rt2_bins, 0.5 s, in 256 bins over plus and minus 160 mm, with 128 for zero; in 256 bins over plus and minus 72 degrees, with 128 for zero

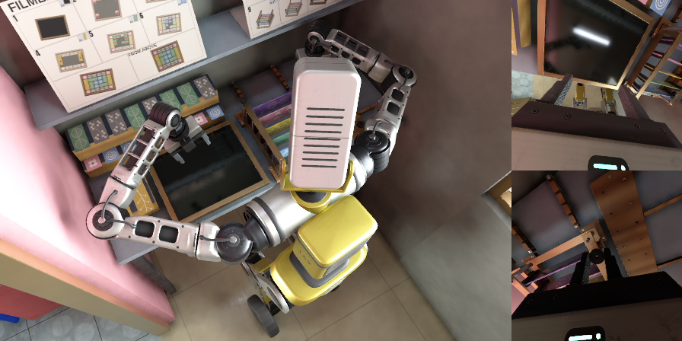R 480 -370 960, 11 -1 -99, -34 -94 -3, 26. L 388 149 1048, -2 -21 -98, 0 -98 21, 85. Base. Camera -210 321 2049, 38 -25 -89, -57 -82 -1

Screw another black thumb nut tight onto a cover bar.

0 147 132 121 122 126 170 254 128 128 128 128 128 128 57 128 128 128
